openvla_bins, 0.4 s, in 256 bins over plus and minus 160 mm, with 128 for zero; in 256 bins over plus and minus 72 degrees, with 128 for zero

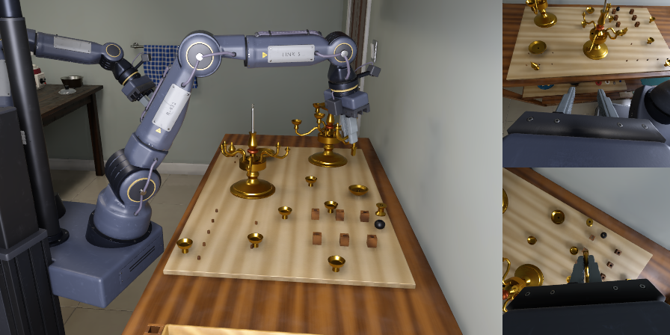R 247 -76 1130, 22 86 46, 48 31 -82, 7. L -288 -178 1434, 66 74 11, -25 35 -90, 42. Base. Camera 581, 0 -93 -36

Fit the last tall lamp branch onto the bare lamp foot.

102 112 162 128 155 139 1 128 128 128 128 128 128 98 128 128 128
